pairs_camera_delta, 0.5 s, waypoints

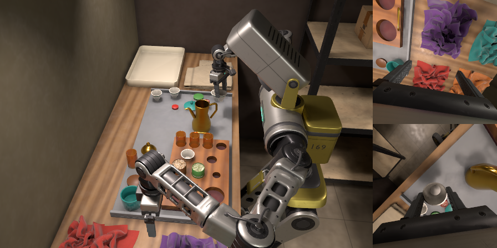R 171 -158 1627, 12 81 57, -58 52 -62, 56. L -88 261 947, 0 76 65, -10 64 -76, 110. Base. Camera 1063, 0 -76 -65

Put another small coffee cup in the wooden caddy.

R: position x=-14 y=-14 z=-113 rotation rx=+0.0 ry=-2.2 rz=-2.4 grip=-4 | L: position x=+0 y=+0 z=+0 | base forward=+0 left=+0 turn_left=+0.0
